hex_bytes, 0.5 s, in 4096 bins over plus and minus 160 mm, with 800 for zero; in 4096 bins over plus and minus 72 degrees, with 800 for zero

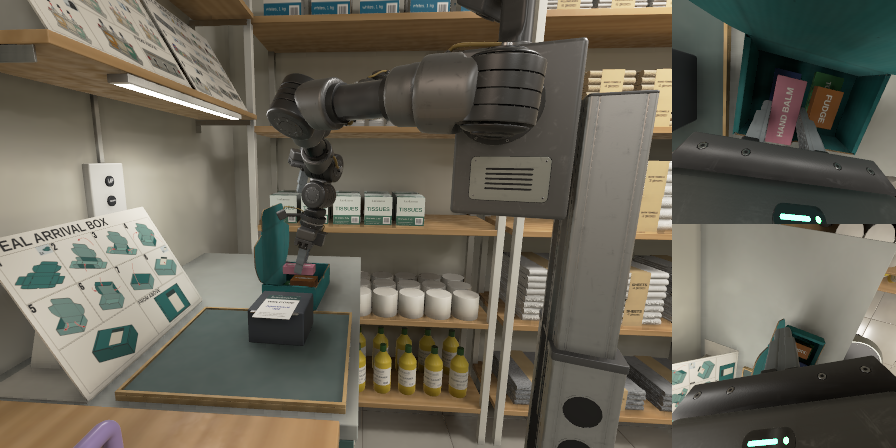R -115 97 1152, -26 94 20, 91 17 38, 0. L -97 298 945, -25 97 4, 14 0 99, 34. Base. Camera 396, 0 18 98, 100 -1 0

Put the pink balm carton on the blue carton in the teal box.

800800800800800800FFF7907F9ACF800800800BDE800800800
